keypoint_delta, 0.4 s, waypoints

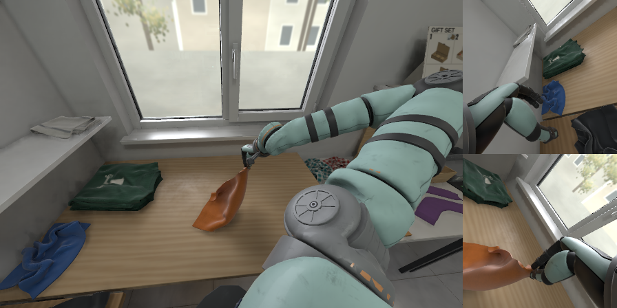R 63 395 440, -2 100 3, -46 -4 88, 0, tips 10 30 105, 16 43 105, 3 37 102. L -497 360 21, 0 100 0, 56 0 -83, 50, tips 13 -8 104, 18 -71 105, 4 -71 106. Base. Head -46 37. Camera 1537, 1 61 79, 100 -1 0

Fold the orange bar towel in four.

R500500500503500495498499503t505519492i501486494m500499499 L500500499498500505503500497t500500500i500500500m500500500 B485503358 E500500
